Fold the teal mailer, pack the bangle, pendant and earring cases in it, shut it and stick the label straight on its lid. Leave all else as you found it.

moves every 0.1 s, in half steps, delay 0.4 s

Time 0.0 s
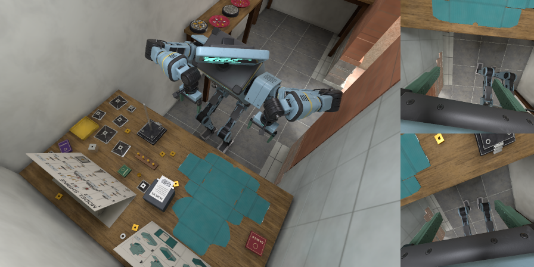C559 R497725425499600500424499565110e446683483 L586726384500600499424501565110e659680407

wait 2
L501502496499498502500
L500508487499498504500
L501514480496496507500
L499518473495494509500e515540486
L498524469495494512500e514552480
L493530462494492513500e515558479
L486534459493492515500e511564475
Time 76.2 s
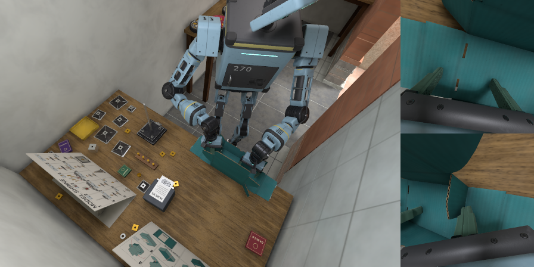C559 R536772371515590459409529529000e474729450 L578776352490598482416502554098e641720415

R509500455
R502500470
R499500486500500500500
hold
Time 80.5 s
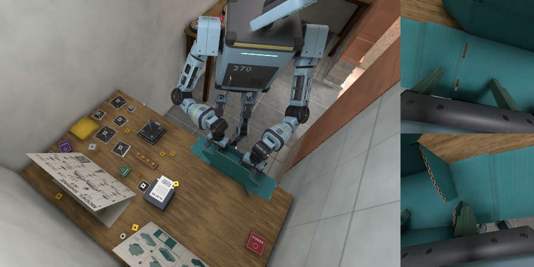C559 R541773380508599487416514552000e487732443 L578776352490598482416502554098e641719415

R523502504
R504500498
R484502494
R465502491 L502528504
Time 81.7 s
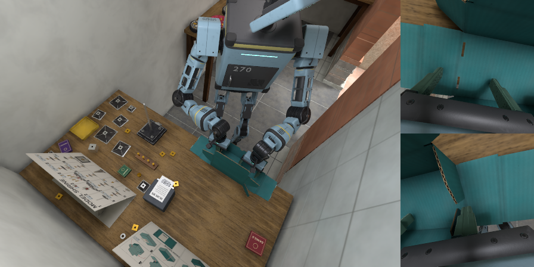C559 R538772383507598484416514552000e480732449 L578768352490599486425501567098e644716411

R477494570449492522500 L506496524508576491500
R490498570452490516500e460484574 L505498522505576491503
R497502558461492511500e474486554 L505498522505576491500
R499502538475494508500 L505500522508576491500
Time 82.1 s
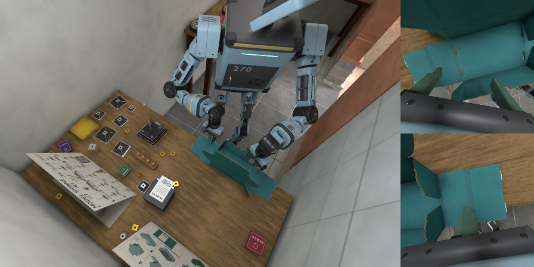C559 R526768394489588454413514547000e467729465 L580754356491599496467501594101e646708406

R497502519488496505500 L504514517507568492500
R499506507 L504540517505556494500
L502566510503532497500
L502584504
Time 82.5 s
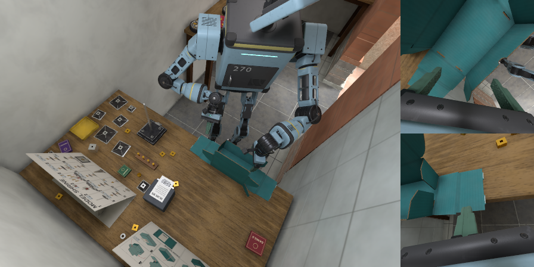C559 R524768407484569430409517538000e461727476 L581753360497600503518498598104e646705404

L502584501
R500500500 L500568500
L500550500
L500538500498500499494
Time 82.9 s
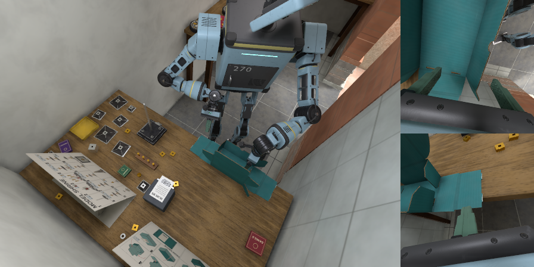C559 R524768410484565425408517535000e460726479 L581763363505600507556492583104e643707405

L500524497
L500524497503500500487
L498522499
L502522501505500497489
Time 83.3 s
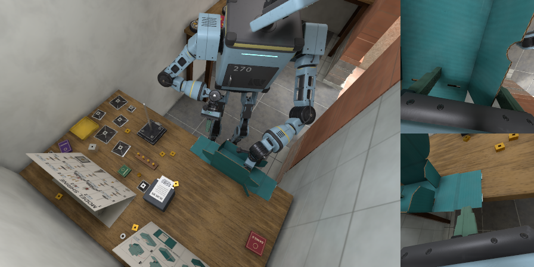C559 R524768410483565426408517535000e460726479 L581775363504600507556492583104e641710407

L498522496
L500522497510500495497
L500524497508500497500
L501528498
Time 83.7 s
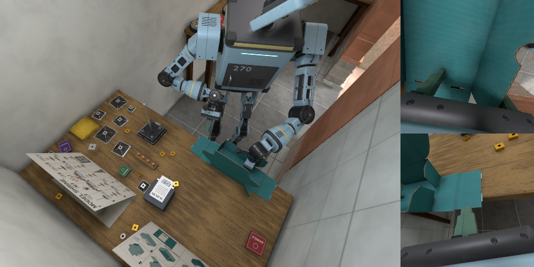C559 R524768410483565426408517535000e460726479 L580776361502600503556496583082e640710407

hold
hold
L500528500
hold
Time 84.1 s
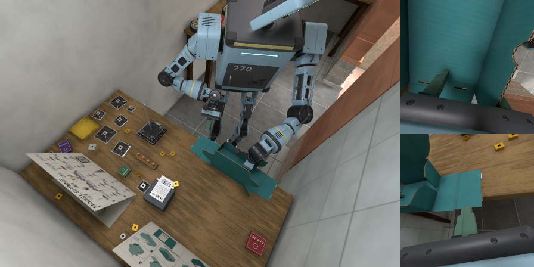C559 R524768410483565426408517535000e460726479 L579776360503600504556495583073e638709406

hold
R498498493
hold
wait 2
R501520498 L502528501
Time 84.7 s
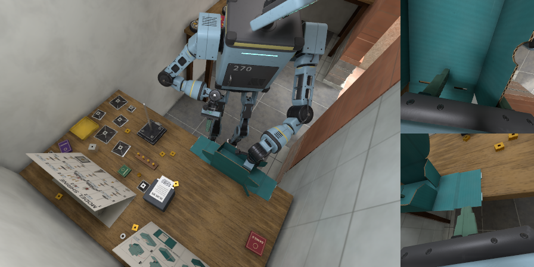C559 R524768410483565426408517535000e460726479 L579776360503600504556495583073e638709406

R502540501498502499500
R502556501
R500564497e511510502
R493552486e505504491
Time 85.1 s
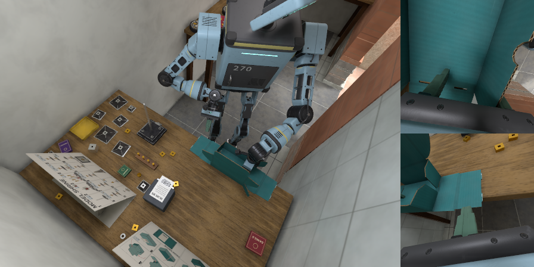C559 R524769410483565426408517535000e461726479 L579776360503600504556495583073e638709406

R485528474
R482512469
R484504473
R487492481
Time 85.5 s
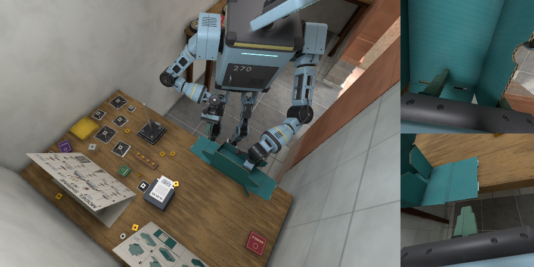C559 R524781410483564425408518536000e463728480 L579776360503600504556495583073e638709406

R492476488
R495456493503500500500
R500440494
R506430490503502500500e494494482
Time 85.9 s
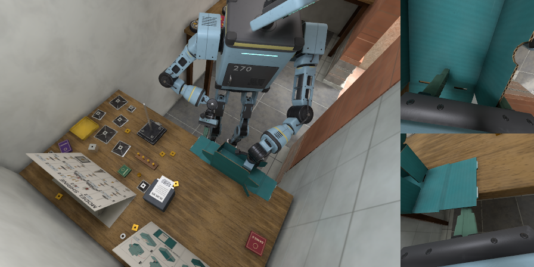C559 R520781405483564425408518536000e461727478 L579776360503600504556495583073e638709406

R514426483e505502473
R524428476503502500500
R529432469
R535438462
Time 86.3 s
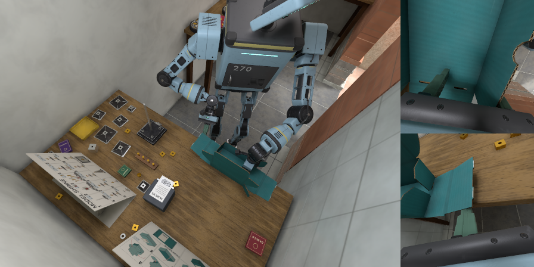C559 R520771405483565426408518536000e459725477 L579776360503600504556495583073e638709406

R542444457501502498500e551526444
R545448454503500497500 L505528504
R542454451504498495500
R524468439507500495500
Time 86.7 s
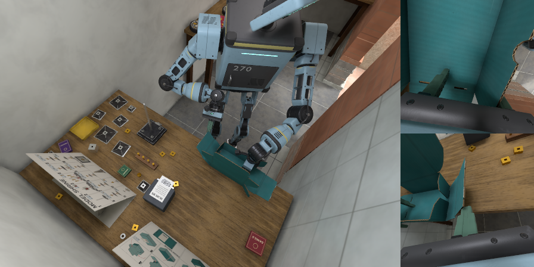C559 R527753399483566427409517537000e465729468 L579776360503600504556496583074e637709406

R504482425508500497500
R488494419508500497500e505486454
R481500421507502495510e498482459
R482504429510502495509
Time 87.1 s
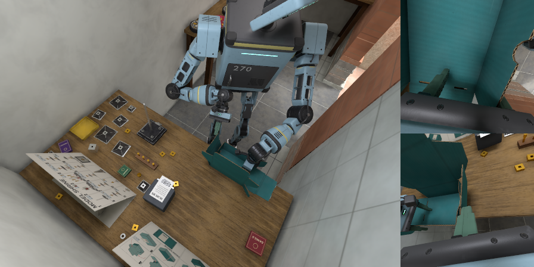C559 R535743389485569429409519538000e476732455 L579776360503600504556496583074e637709406

R487508441512500492525
R496514462513498488500
R500520482515498486534
R499524492515498489500
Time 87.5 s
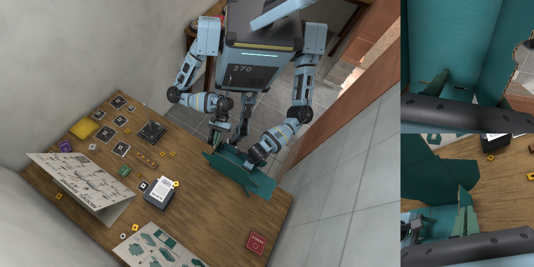C559 R532742374486573433410519540009e477730448 L579776360503600503556496583074e638709406

R498526493511498491528
R498530493507500495500
R501536490503500497517
R503544487498496493500
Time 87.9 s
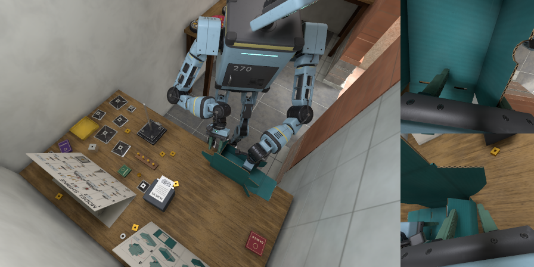C559 R531745368494581442411523541050e477728444 L579776360503600503556496583074e637709406

R505546488495492490486
R508540488497494495500
R513532488500498497474
R519526487502500501500
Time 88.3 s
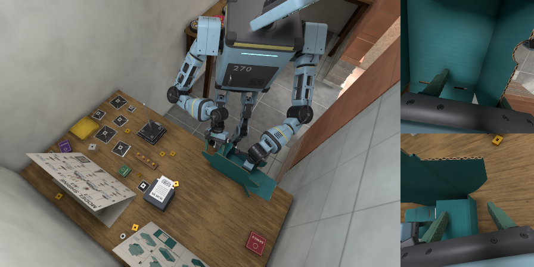C559 R532752366500582443412527539082e477730447 L579776360503600504556496583074e637709406

R518526489505504507500e523504483
R511534496511512518500
R505542504519518527493
R499544507522520530500
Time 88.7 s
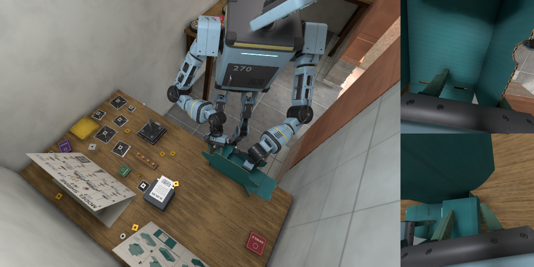C559 R535758364504581441412531537052e478731449 L579776360503600503556496583074e637709406

R494544510521518528493
R489526506518516526500
R485520508517514523488
R486514507513512519500
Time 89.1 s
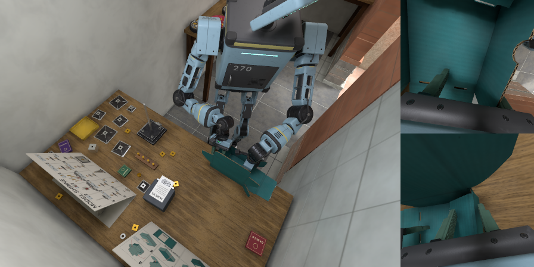C559 R537765365484586451414512549045e488732443 L579776360503600503556496583074e637709406

R489510504510510516484
R492508501
R496510499503502503492
R496510499503504503492
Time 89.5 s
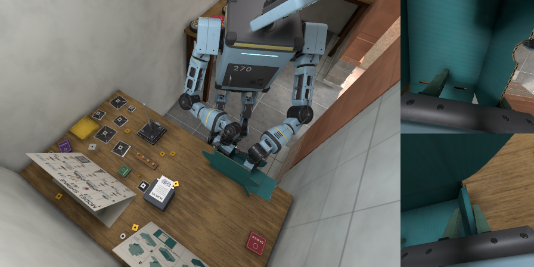C559 R534769367465586463419492558026e496732438 L579776360503600503556496583074e637709406

R494510500506506505493
hold
R494510500506506505500
R496508499504502501500
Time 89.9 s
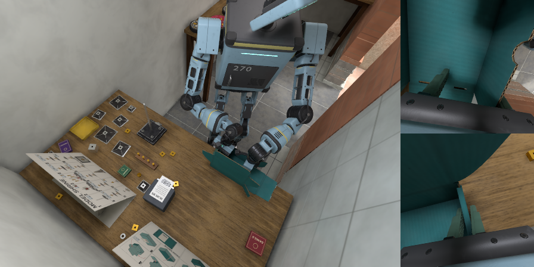C559 R534769367463585463420491559014e496732438 L579776359503600503556496583074e637709406

R496508499501498496500
R496506499498496493500
R496506499498496493495
R496504499500500497495
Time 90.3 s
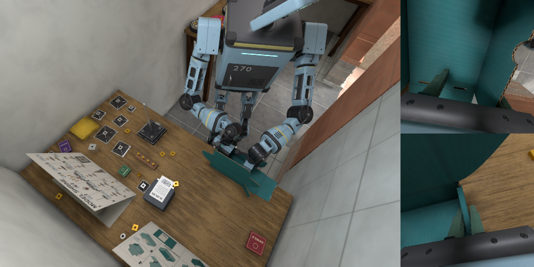C559 R534769367466586461418493557012e495732439 L579776359503600503556496583074e637709406

hold
hold
R497506497503500500510
R500506497
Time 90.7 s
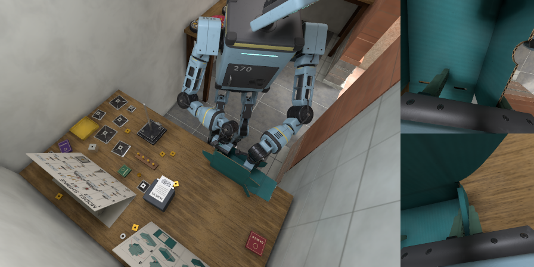C559 R534769367473586457416501554008e492733442 L579776359502600503556496583074e638709406

R501504496
R501504496
R500508497
R500512497502500501491
R500520497e498498499
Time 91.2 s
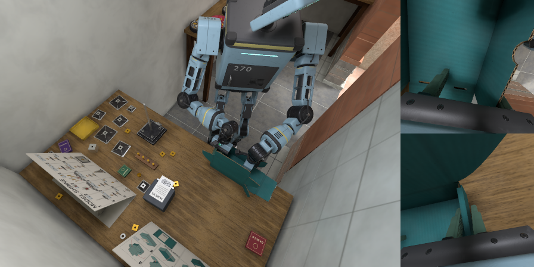C559 R534770367473586457416501554018e492733442 L579776359503600503556496583074e637709406

R500522497
R500528497501500498497
R500528497
R500534497
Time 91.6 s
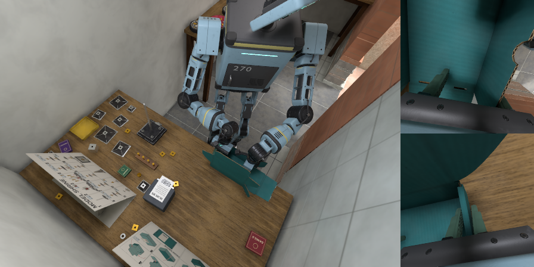C559 R535771367472586458416500555011e492733442 L579776359503600503556496583074e637709406

R500538497
hold
hold
hold
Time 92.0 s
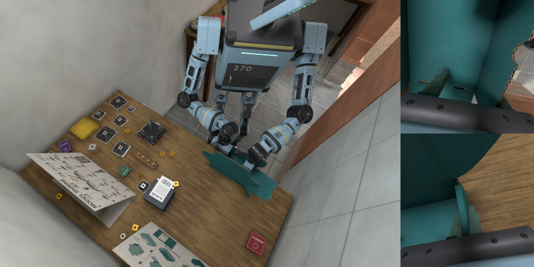C559 R534773367473586457416501555009e492733442 L579776359503600503556496583074e637709406

hold
R500536497
R500540497
L503528505510500495500
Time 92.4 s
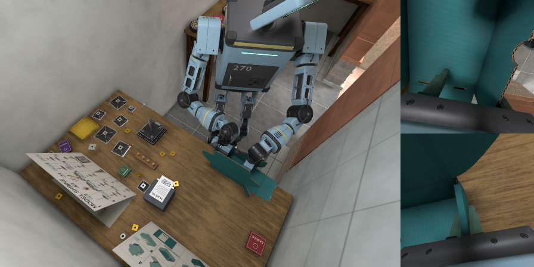C559 R534773367473586457416501555009e492733442 L579776359503600503556496583074e637709406

hold
hold
hold
hold
